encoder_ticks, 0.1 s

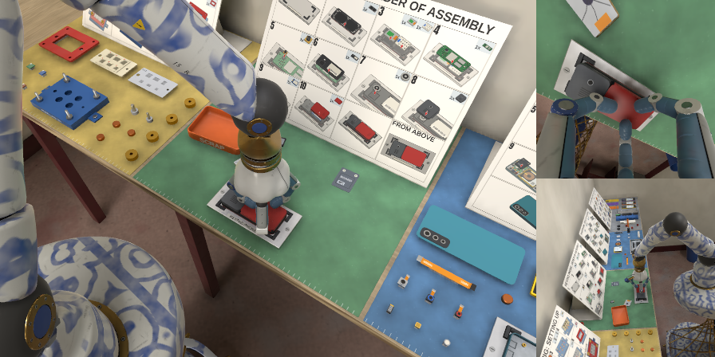R joints -39 39 -49 127 52 37 33, 421 -11 25, 0 0 -100, 17 -99 0, 27, tips 0 -21 132, 19 11 132, -19 11 132. Torso joints 538. Base. Camera 141 -272 647, 44 39 -81, 65 -76 -1
1599,2496,1496,3490,2642,2468,2420,27,0,-21,132,19,11,132,-19,11,132,538,0,0,2048

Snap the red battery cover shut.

1611,2506,1511,3488,2655,2459,2407,27,0,-21,133,19,11,133,-18,11,132,538,0,0,2048
